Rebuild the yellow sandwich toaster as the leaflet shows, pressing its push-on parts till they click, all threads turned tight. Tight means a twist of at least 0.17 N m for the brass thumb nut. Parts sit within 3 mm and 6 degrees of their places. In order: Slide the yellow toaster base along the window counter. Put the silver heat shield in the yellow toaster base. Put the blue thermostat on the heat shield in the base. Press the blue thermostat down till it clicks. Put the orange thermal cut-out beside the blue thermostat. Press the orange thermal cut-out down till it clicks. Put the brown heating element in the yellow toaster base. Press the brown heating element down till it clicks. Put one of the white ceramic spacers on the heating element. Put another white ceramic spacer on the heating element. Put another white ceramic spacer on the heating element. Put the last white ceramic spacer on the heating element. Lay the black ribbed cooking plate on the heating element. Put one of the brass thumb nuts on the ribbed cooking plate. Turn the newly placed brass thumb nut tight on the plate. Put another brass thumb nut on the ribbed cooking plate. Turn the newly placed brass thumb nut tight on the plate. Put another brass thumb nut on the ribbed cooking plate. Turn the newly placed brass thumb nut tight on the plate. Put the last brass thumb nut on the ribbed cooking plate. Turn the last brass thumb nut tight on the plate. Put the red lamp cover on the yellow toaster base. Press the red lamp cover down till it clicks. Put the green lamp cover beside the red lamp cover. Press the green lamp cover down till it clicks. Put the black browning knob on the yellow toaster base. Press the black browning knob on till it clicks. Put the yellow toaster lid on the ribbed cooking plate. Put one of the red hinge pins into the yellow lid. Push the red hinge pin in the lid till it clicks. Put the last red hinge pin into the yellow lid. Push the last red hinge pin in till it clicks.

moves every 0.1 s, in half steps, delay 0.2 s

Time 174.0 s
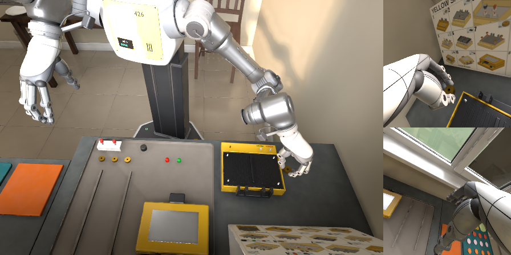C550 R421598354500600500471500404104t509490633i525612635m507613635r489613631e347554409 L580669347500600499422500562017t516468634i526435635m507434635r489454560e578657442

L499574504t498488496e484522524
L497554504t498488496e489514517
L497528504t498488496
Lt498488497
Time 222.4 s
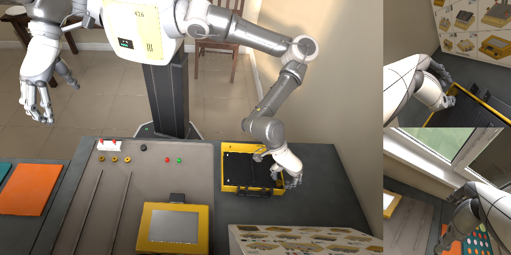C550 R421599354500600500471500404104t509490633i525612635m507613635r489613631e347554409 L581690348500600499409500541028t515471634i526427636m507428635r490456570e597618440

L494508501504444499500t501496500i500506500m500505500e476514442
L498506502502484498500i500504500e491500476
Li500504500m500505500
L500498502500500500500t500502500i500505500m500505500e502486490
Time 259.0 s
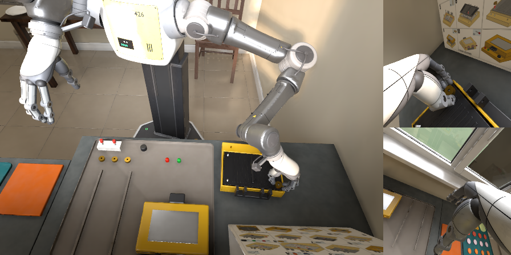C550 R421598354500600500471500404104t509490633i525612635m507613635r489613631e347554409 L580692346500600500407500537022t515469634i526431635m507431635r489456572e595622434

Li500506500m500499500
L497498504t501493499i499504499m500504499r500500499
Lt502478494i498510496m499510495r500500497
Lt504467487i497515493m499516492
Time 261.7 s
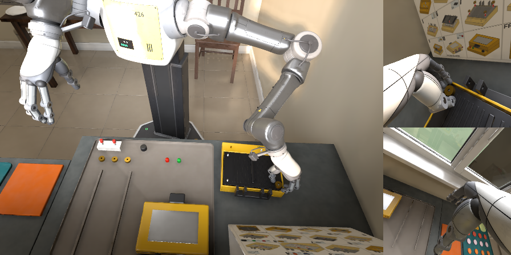C550 R421599354500600500471500404104t509490633i525612635m507613635r489613631e347554409 L580693346501600500423501564029t515472634i525427635m505427635r489455565e598614439

hold
hold
L498480502r500500501e501482492
L500462502
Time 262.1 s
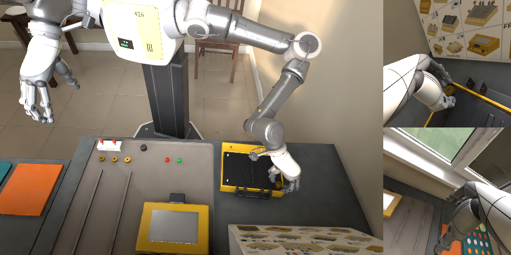C550 R421599354500600500471500404104t509490633i525612635m507613635r489613631e347554409 L580693346501600500423501564029t515472634i525427635m507427635r489457571e598614439

L499444504
L497432504
L498438502
L500454502
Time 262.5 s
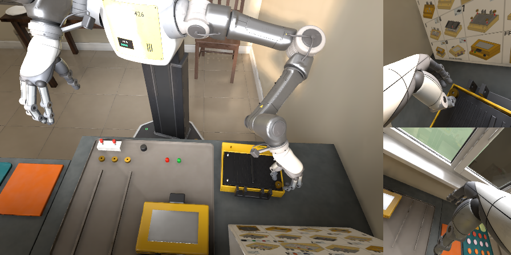C550 R421599354500600500471500404104t509490633i525612635m507613635r489613631e346554409 L580684346501600499423501564029t515472634i525427635m507427635r489457571e599604439

L500474502
Le499490494
L499496504
hold
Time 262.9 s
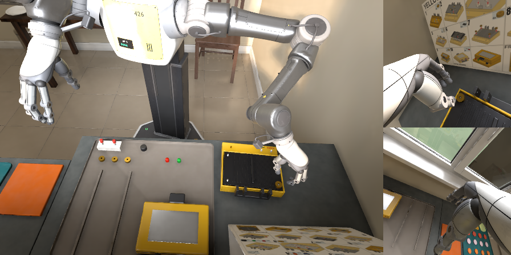C550 R421598354500600500471500404104t509490633i525612635m507613635r489613631e347553409 L579676345500600499423501564029t515472634i525427635m507427635r489457571e599600439

hold
B500501501
B499505510
B498513527
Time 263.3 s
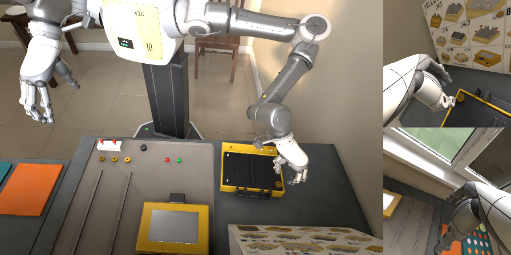C550 R421599354500600500471500404104t509490633i525612635m507613635r489613631e347553409 L579676346501600500423501564029t515472634i525427635m507427635r489457571e600599439

B497521544
L508502503500500502500 B496527556
B495529560
B495528558
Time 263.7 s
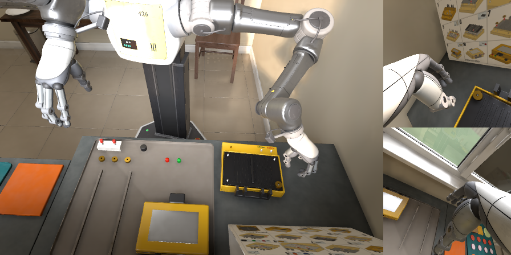C550 R435599351501600500478500402104t509490633i525612635m507613635r489613631e358553401 L594675355501600500419501559029t515472634i525427635m507427635r489457571e608599449

L495494503 B496523548
B497516533
B498507515
hold
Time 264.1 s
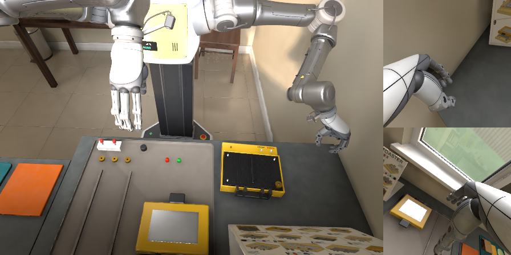C550 R475598350499600500496500400104t509490633i525612635m507613635r489613631e389553384 L630677381500600499410500543029t515472634i525427635m507427635r489457571e626599478

hold
hold
hold
hold
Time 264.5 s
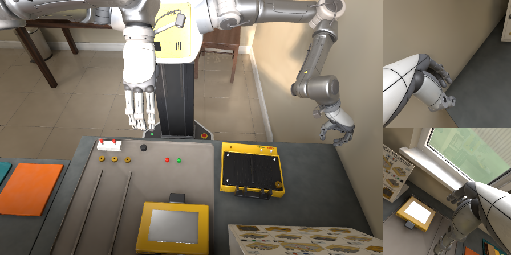C550 R476599350500600500497500400104t509490633i525612635m507613635r489613631e390554383 L631675383501600500409501542029t515472634i525427635m507427635r489457571e627599479

hold
hold
hold
L474498496500508500500t500502500i500498500m500498500
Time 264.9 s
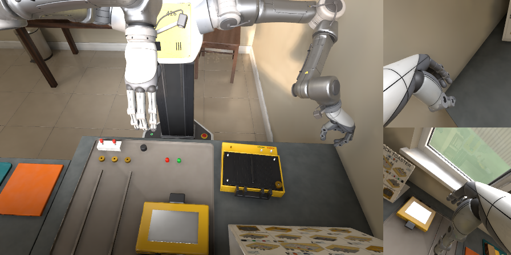C550 R477598350500600500497500400104t509490633i525612635m507613635r489613631e391553383 L632676384500600500409500542029t515472634i525427635m507427635r489457571e627599479

L451498491500516500500
L424498482500526500500t500501500
L404498477500532500500e501514470
L393498474500536500500e501518468
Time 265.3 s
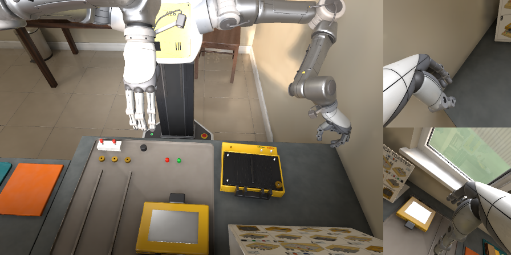C550 R477598350500600500497500400104t509490633i525612635m507613635r489613631e390553383 L625676382501600500413501549033t515474634i525425635m507425635r489457571e627600477

L389498473500538502500e499528465
L389498473500538502500e498538463
L388498475500538502500
L388500475500538502500
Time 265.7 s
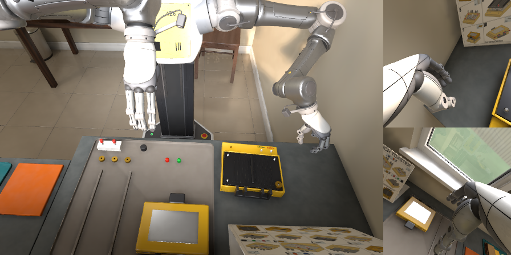C550 R477599350500600500497500400104t509490633i525612635m507613635r489613631e390553383 L605676377501600500427501568033t515474634i525425635m507425635r489457571e627604472

L388500477500538502500
L388500479500538502500
L388498481500540502500
L387498483500540502500
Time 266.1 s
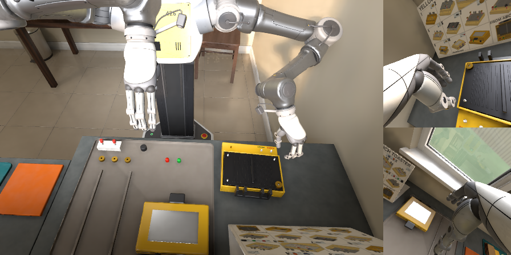C550 R477598350500600500497500400104t509490633i525612635m507613635r489613631e391553383 L579677371501600500451501587033t515474634i525425635m507425635r489457571e624618460

L389500485500538502500e475550442
L390500489500538502500e471544439
L388500491500538502500e469544439
L390498493500538502500
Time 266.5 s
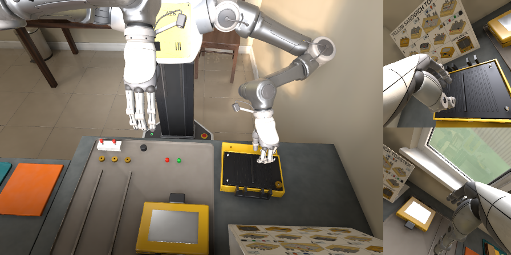C550 R477598350500600500497500400104t509490633i525612635m507613635r489613631e391553383 L555677367501600500478500598033t515474634i525425635m507425635r489457571e618630447

L391498496500540502500
L391500498500540502500
L391500500500538502500
L392500504500538502500
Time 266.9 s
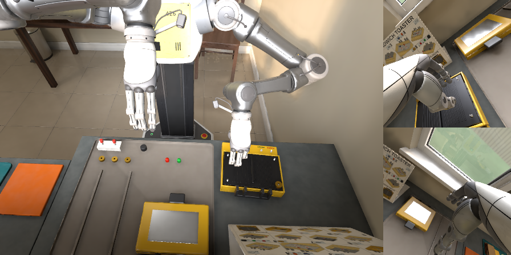C550 R477599350500600500497500400104t509490633i525612635m507613635r489613631e391553383 L535677366501600500503500600033t515474634i525425635m507425635r489457571e612636437

L394500506502538502500e451520436
L394500508502538500500
L393498510500538500500
L395500512500538502500
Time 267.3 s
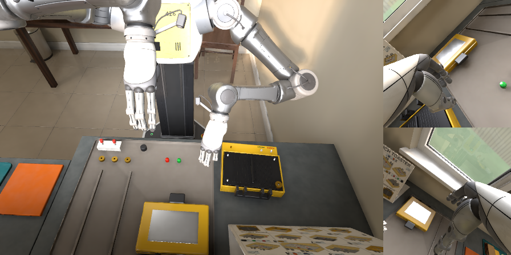C550 R477599350500600500497500400104t509490633i525612635m507613635r489613631e391553383 L509677366500600500535500594033t515474634i525425635m507425635r489457571e598644419

L397500515500538502500
L396498517500540502500
L396500519500540502500
L396500521502538502500e433498447
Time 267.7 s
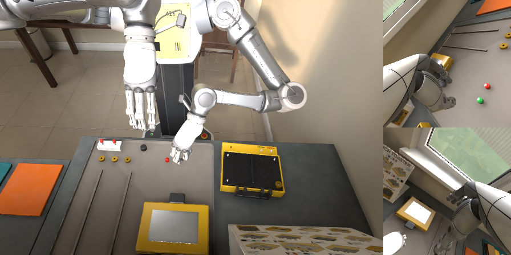C550 R477598350500600500497500400104t509490633i525612635m507613635r489613631e391553383 L489678368500600500557500582033t515474634i525425635m507425635r489457571e587647410

L397500523502538500500e429494447
L397500523500538502500e427494450
L397502523500538502500
L400510521500538502500
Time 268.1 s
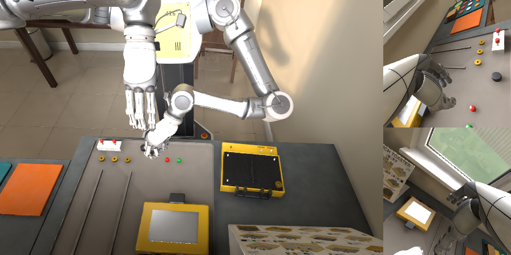C550 R477598350500600500497500400104t509490633i525612635m507613635r489613631e391553383 L467678372501600500579499562033t515474634i525425635m507425635r489457571e572647399

L400522517502538502500
L405540512502536502500
L418556508500532502500
L445560504500522502500
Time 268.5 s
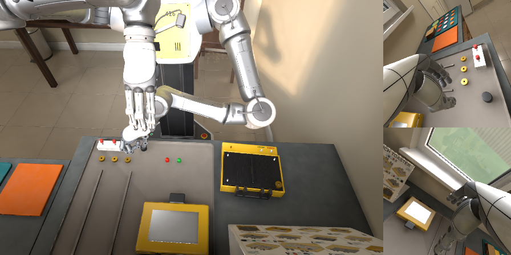C550 R477598350500600500497500400104t509490633i525612635m507613635r489613631e391553383 L445681377501600500593499537033t515474634i525425635m507425635r489457571e555646390

L474552500500510502500
L494530501
L500510502
hold
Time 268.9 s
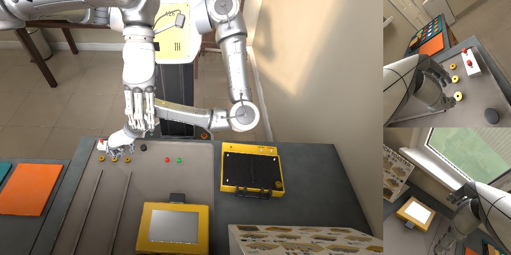C550 R476599350500600500497500400104t509490633i525612635m507613635r489613631e391553383 L432694378501600500598499520033t515474634i525425635m507425635r489457571e544649389

hold
hold
hold
L504498501
L504500501
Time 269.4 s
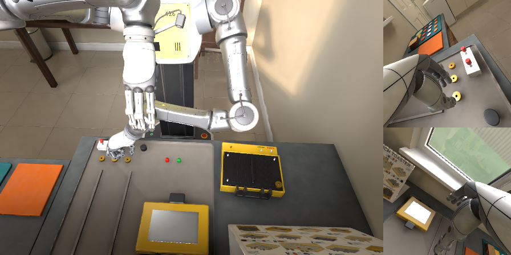C550 R476599350500600500497500400104t509490633i525612635m507613635r489613631e391553383 L432694378500600500598500520033t515474634i525425635m507425635r489457571e544650389

hold
hold
hold
L502510502
L502524502
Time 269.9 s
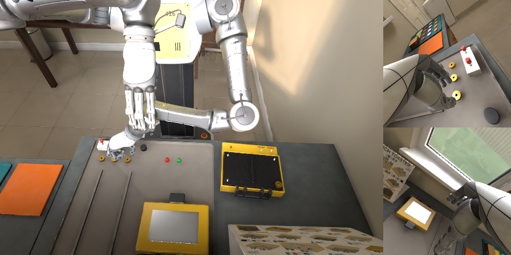C550 R477598350500600500497500400104t509490633i525612635m507613635r489613631e391553383 L433694377500600500598500520033t515474634i525425635m507425635r489457571e545650390

L502532502
L502534502
L502530502
L502524500
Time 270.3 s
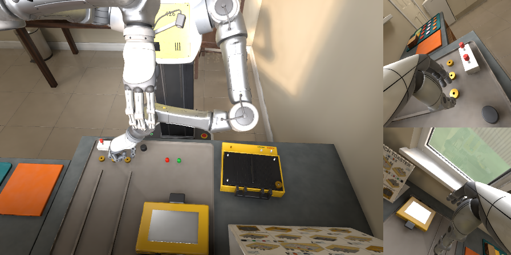C550 R477598350500600500497500400104t509490633i525612635m507613635r489613631e391553383 L433699377500600500598500520033t515474634i525425635m507425635r489457571e545652391

L502514502
hold
hold
Lt500498500i500502500m500501500
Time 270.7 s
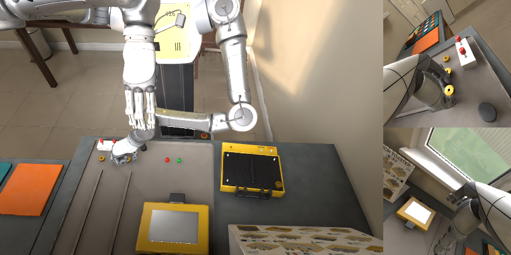C550 R477598350500600500497500400104t509490633i525612635m507613635r489613631e391553383 L433704377500600500598500520033t515474634i525425635m507425635r489457571e545654393

Lt501495500i500505500m500505500
hold
Lt501495500i500505500m500505500
Lt501496500i500505500m500505500
Lt501496500i500505500m500505500
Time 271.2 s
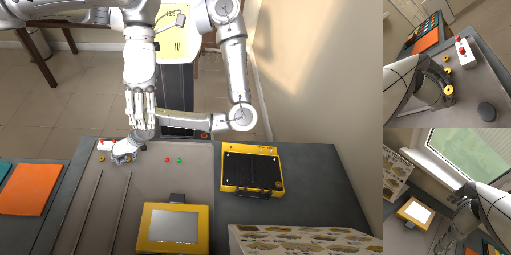C550 R477598350500600500497500400104t509490633i525612635m507613635r489613631e391553383 L433704377500600500598500520024t515470634i525429635m507429635r489457571e545654393

Lt501496500i500505500m500505500
Lt500498500i500501500m500501500
Lt501493498i500502499m500502499r500500499
Lt501489497i499504498m500504498r500500497
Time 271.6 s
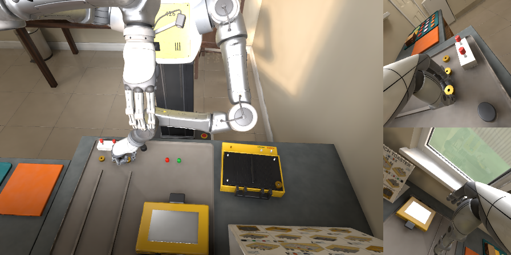C550 R477598350500600500497500400104t509490633i525612635m507613635r489613631e391553383 L433704377500600500598500520019t515468635i525434636m507433636r489457571e545654393

L500498502t501488496i499505498m500505497
L500482502t501488496i499506498m500506497r500500497
L500466502t501488497r500500497
L500458502t501489497r500500497
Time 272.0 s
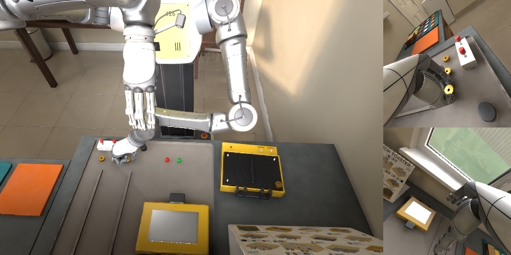C550 R477599350500600500497500400104t509490633i525612635m507613635r489613631e391553383 L433704377500600500598500520017t516467634i525434635m507433635r489457569e545654393

L500460500t501489497m499506498r500500497
L500472500t501489497r500499497
Lt501489497r500499497
Lt501489497r500499497
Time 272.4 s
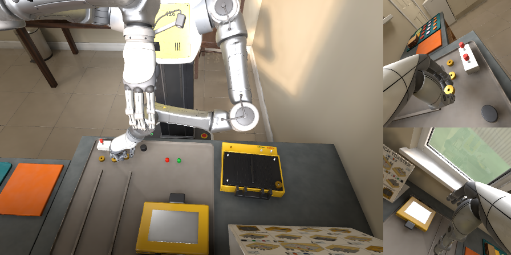C550 R477598350500600500497500400104t509490633i525612635m507613635r489613631e391553383 L433696377500600500598500520017t516467634i526434635m507433635r489456565e545651390

Lt501489497
L500494502t501489497r500499498
L506476503500498500500t501489497
L514456502500492500500t501489497r500498499
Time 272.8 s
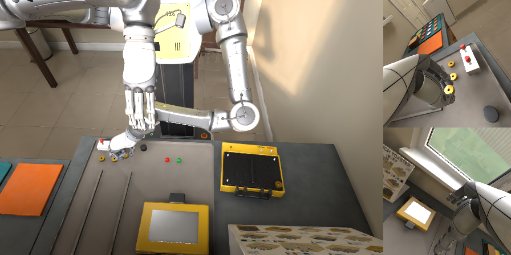C550 R477598350500600500497500400104t509490633i525612635m507613635r489613631e391553383 L433695377500600500598500520017t516467634i526434635m506434635r489455562e545650390

L532442501500480500500t501489497
L551438496500470500500t501489497
L560448491500464500500t500489497i499506498
L561462485500462498500t500489497
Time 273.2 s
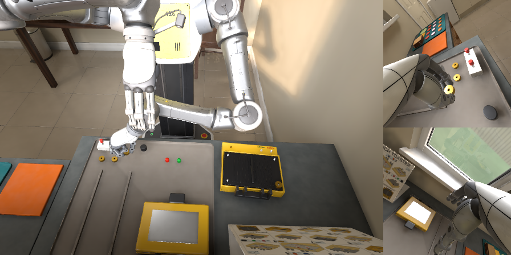C550 R476599350500600500497500400104t509490633i525612635m507613635r489613631e391553383 L436687377500600500596500528017t516467634i526434635m506434635r489453560e548649390

L556476478500462498500t500489497
R500498502 L555488472500462498500t500488497
L553496470500462498500t500488497
L553498472498462498500t500488497
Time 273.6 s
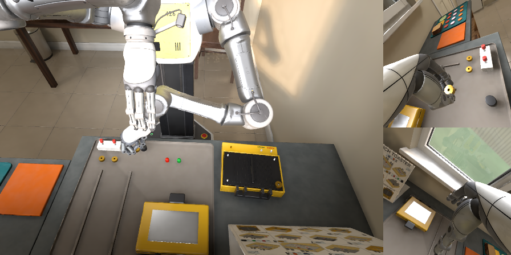C550 R477598350500600500497500400104t509490633i525612635m507613635r489613631e391553383 L451679373500600500583500555017t516467634i526434635m506434635r489453560e558650394

L555500474498462500500t500489497e528506518
L556500476498462500500t500489497
L558500480500462498500t500489497
L561498487500462498500t500489497
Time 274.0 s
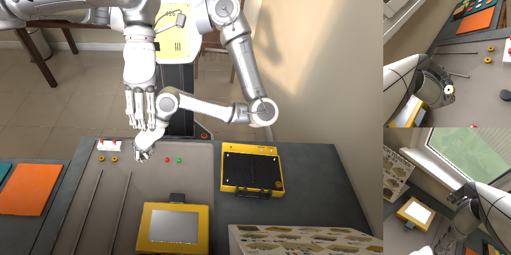C550 R477598350500600500497500400104t509490633i525612635m507613635r489613631e391553383 L461678367500600500567500574017t516467634i526434635m506434635r489453560e563651397

L564500493500462498500t500489497
L567498498498462498500t500489497
L570500505498462498500t500489497
L571500511500462500500t500489497
